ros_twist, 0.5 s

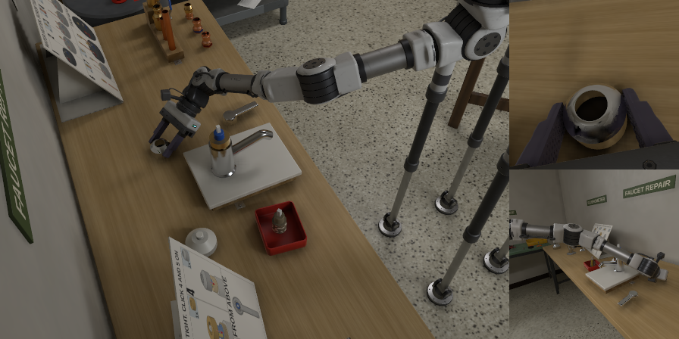R 947 -303 22, 78 25 -57, 29 -96 -1, 57. Base. Camera 1055 677 1068, -23 -59 -78, -91 41 -4

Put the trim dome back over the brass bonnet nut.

twist: {linear: {x: -0.029, y: 0.041, z: 0.180}, angular: {x: 0.00, y: 0.02, z: -0.06}}
gripper: {position: 0.047}
cmd_vel: {linear: {x: 0.000, y: 0.000}, angular: {z: 0.000}}
